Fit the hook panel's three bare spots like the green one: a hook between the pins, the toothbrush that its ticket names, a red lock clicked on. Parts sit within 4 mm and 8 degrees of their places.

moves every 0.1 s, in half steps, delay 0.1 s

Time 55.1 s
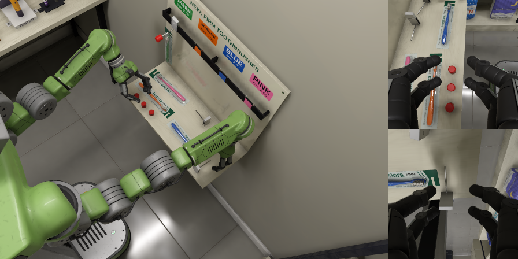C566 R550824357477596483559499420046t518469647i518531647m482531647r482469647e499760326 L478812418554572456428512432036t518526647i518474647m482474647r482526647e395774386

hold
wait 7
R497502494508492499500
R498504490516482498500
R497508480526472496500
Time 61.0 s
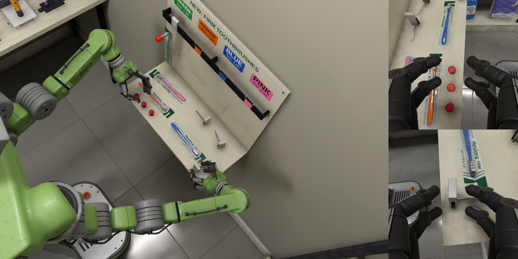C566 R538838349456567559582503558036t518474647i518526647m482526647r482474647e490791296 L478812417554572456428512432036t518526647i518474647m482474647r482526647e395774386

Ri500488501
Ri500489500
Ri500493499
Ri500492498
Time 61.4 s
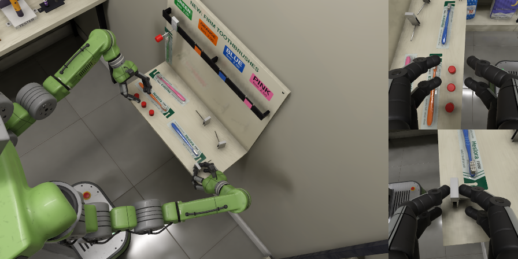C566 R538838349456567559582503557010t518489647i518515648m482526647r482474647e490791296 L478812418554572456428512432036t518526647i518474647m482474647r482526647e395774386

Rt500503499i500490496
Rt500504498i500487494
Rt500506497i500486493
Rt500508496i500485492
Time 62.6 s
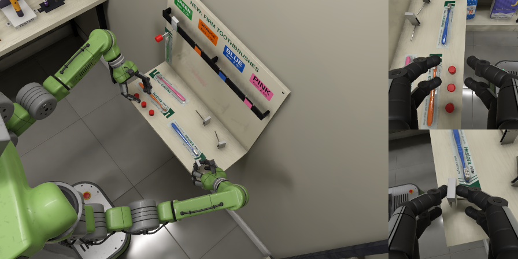C566 R538832351465571561589505546006t518488647i518510646m482526647r482474647e486792296 L478812417554572456428512432036t518526647i518474647m482474647r482526647e395773386

R487470559483554496500
R488478567485558496500
R488484571489560496500
R487490571493562495500
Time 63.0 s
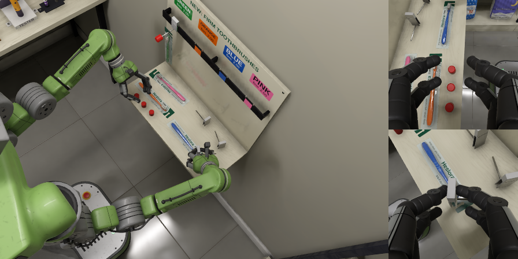C566 R537827364490579560599506508006t518488647i518510646m482526647r482474647e474796299 L478812418554572456428512432036t518526647i518474647m482474647r482526647e395773386

R485494571495562495500
R486498569499562494500
R486502565501560494500
R487510559505560493500
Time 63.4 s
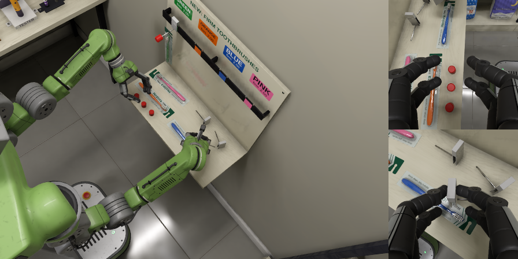C566 R535826377516581557595503470006t518488647i518510646m482526647r482474647e464800302 L478812418554572456428512432036t518526647i518474647m482474647r482526647e395773386

R486516555507558491500
R487522548509556491500
R486528541511552490500
R488532526513544492500
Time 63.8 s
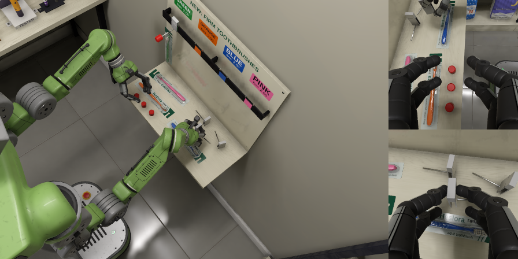C566 R534829389544576547572500431006t518488647i518510646m482526647r482474647e456802305 L478812418554572456428512432036t518526647i518474647m482474647r482526647e395773386

R490534514511534492500
R495536505507522495500
R496534501503514495500
R498522498502506498500
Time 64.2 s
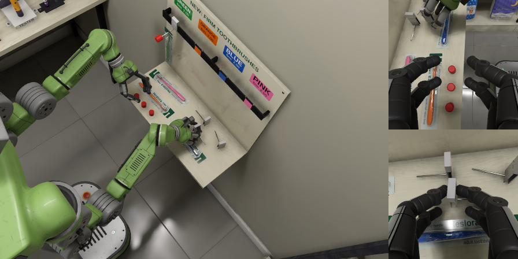C566 R532835392557571541557502418006t518488647i518510646m482526647r482474647e452805305 L478812418554572456428512432036t518526647i518474647m482474647r482526647e395773386

hold
hold
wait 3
R499500496
hold
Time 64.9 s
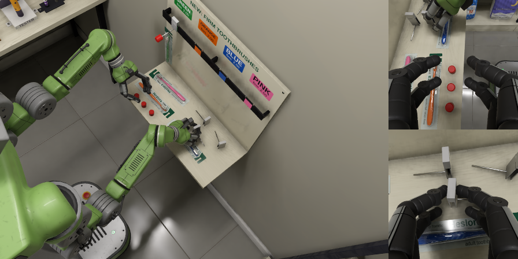C566 R532838392558571540554502416006t518488647i518510646m482526647r482474647e451806305 L478812418554572456428512432036t518526647i518474647m482474647r482526647e395773386

hold
R500498498
hold
Rt500490500i500510500m500505500r500495500
Rt500480499i500510499
Rt500483497i500509498
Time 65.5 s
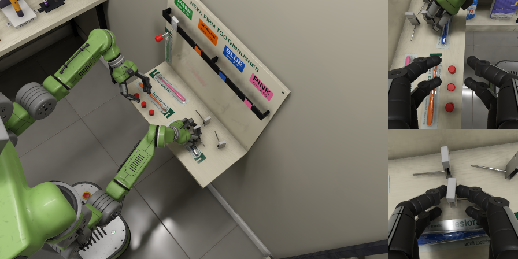C566 R533838392558571540554502416008t518486647i518511646m482527647r482473647e451806305 L478812418554572456428512432036t518526647i518474647m482474647r482526647e395773386

Rt500482499i500513500
Rt500494501i500514502
Rt500500502i500510502
Rt500504501
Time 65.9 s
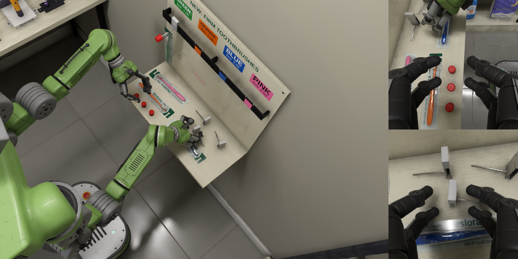C566 R533838392558571540554502416048t518465646i518528646m482531647r482469647e451806305 L478812418554572456428512432036t518526647i518474647m482474647r482526647e395773386

Rt500503500
hold
Rt500501500
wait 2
R484482488
R473466480500498500500
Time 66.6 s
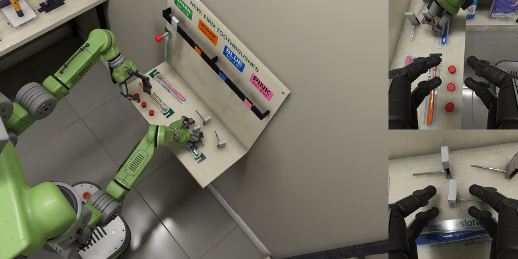C566 R533838392558571540554502416046t518469647i518531647m482531647r482469647e451806305 L478812418554572456428512432036t518526647i518474647m482474647r482526647e395773386

R475458480496486503500
R488460486493472505500
R511464494493458507500
R531470503493450509500
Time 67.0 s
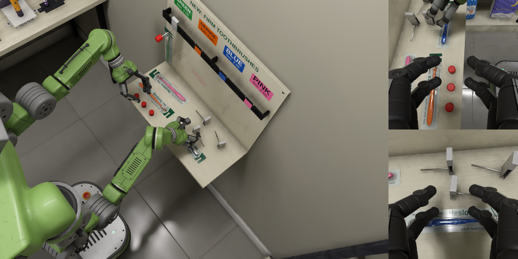C566 R528831389553573543562501422046t518469647i518531647m482531647r482469647e450805302 L478812418554571456428512432036t518526647i518474647m482474647r482526647e395773386

R543476506493446507500
R547478503495444507500
R544482495499442506500
R541484492503440504500
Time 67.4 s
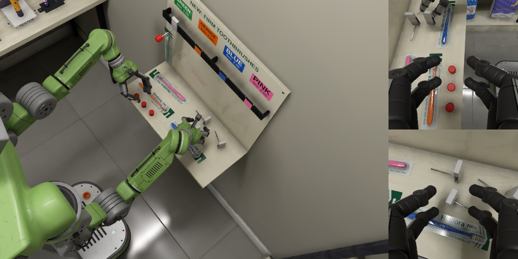C566 R535826390531577555586502449046t518469647i518531647m482531647r482469647e461800306 L478812418554572456428512432036t518526647i518474647m482474647r482526647e395773386

R535492489507440503500
R530496485508442501500
R523504480510442500500
R517508479512444500500
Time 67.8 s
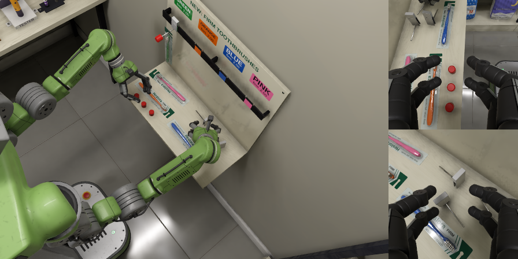C566 R542824389507576564599505484046t518469647i518531647m482531647r482469647e475794308 L478812418554572456428512432036t518526647i518474647m482474647r482526647e395773386

R511512476516444502500
R505516477518446499500
R499516480518454499500
R492516489516464500500
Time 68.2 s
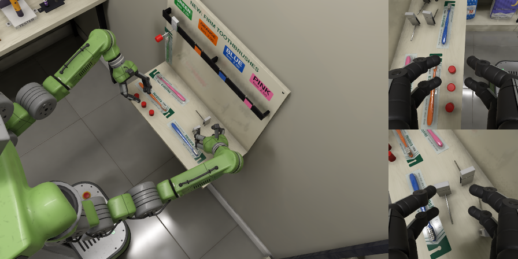C566 R544827384476569569596504529046t518469647i518531647m482531647r482469647e489788309 L478812418554572456428512432036t518526647i518474647m482474647r482526647e395773386

R490514498512474500500
R488510504508482499500
R492504503
R494500503
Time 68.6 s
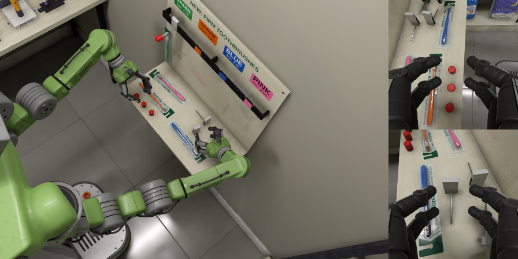C566 R543830383462562568588500548046t518469647i518531647m482531647r482469647e495784310 L478812418554572456428512432036t518526647i518474647m482474647r482526647e395773386

R496498501500500500500
hold
R496500501
R489510508500502500500
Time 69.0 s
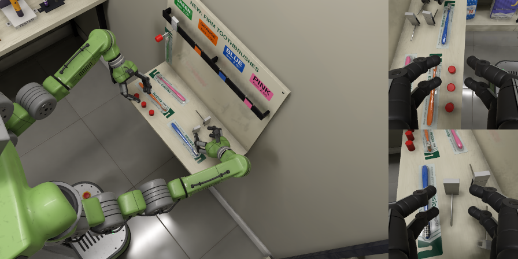C566 R542830383461562568587500549046t518469647i518531647m482531647r482469647e496784310 L478812418554572456428512432036t518526647i518474647m482474647r482526647e395773386

R480522517500504502500e487522506 Le502498502
R477526524
R480526525500502500500
R484520525
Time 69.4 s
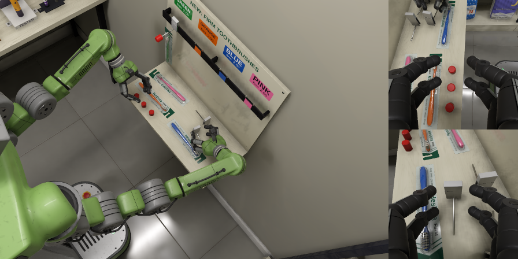C566 R539835387462561569588501548046t518469647i518531647m482531647r482469647e493787311 L478812418554572456428512432036t518526647i518474647m482474647r482526647e395773386

R487516518
R493506509
hold
R496500499
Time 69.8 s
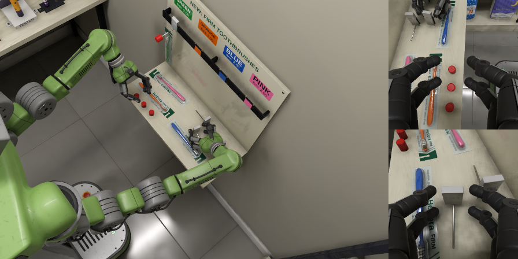C566 R538838391462562569588501548046t518469647i518531647m482531647r482469647e492788313 L478812418554572456428512432036t518526647i518474647m482474647r482526647e395773386

hold
Rt500510500i500490500
Rt500512500i500489500
hold
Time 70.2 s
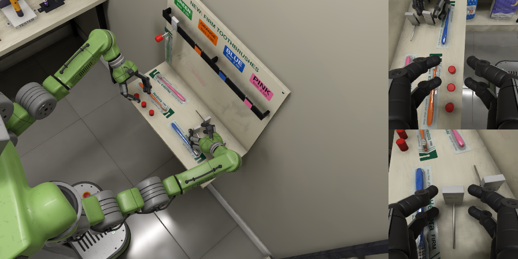C566 R537838391462562569588500548036t518474647i518526647m482531647r482469647e492789313 L478812418554572456428512432036t518526647i518474647m482474647r482526647e395773386

hold
Rt500503499i500495499
Rt500504499i500493499
Rt500506498i500490498
Rt500507498i500489497
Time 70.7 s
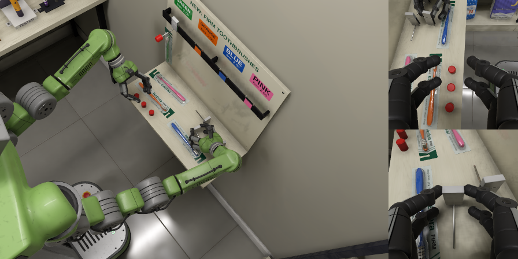C566 R537838391462562569588500548027t518479647i518522647m482531647r482469647e492789313 L478812418554572456428512432036t518526647i518474647m482474647r482526647e395773386

Rt500508497i500488496
Rt500509497i500487496
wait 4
R498496500
hold
hold
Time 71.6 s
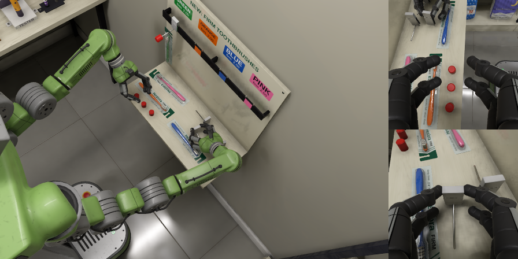C566 R537838391462562569588500548025t518480647i518521647m482531647r482469647e492789313 L478812418554572456428512432036t518526647i518474647m482474647r482526647e395773386

hold
R496474499498502500500
R498446498494506499500
R504414497488512498500
R508396497481518497500
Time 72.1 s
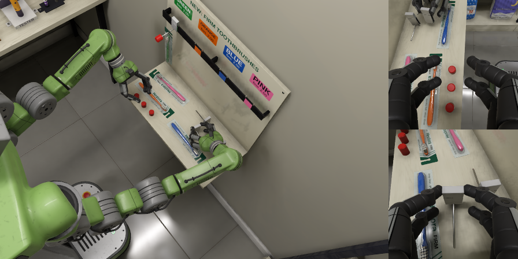C566 R537835391463562569588501547025t518480647i518521647m482531647r482469647e491788313 L478812418554572456428512432036t518526647i518474647m482474647r482526647e395773386

R516382498477524495500e498470510 Le502498502
R523378494479528493500 Le503506504
R527380492481532493500
R529382490483534495500
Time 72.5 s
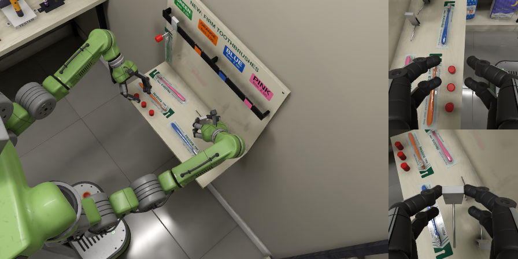C566 R540814390475572564594503533025t518480647i518521647m482531647r482469647e489783314 L478812418554572456428512432036t518526647i518474647m482474647r482526647e395773386

R529382490487534494500
R528382488489536494500
R526384484493540493500
R526384482495542491500
